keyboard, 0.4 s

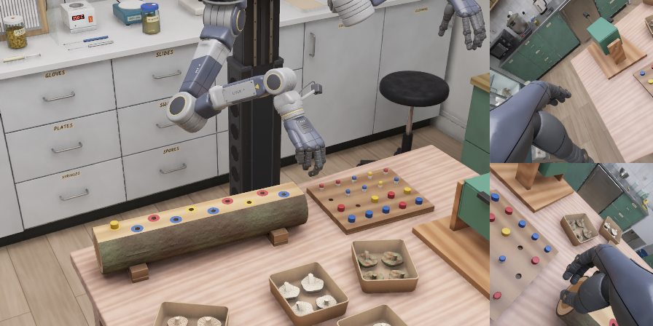R 163 916 1532, 0 100 0, 57 0 -82, 15, tips 15 32 125, 23 61 125, 6 62 125, -10 40 66, -22 39 60. L 582 679 1829, 0 100 0, -47 0 88, 96, tips 15 12 123, 21 -106 124, 4 -106 125, -13 -107 122, -28 -104 102. Base. Camera 1915, 0 51 86, 100 1 0

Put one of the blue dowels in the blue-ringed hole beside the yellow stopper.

R> d79 f29 w39 q5 x1
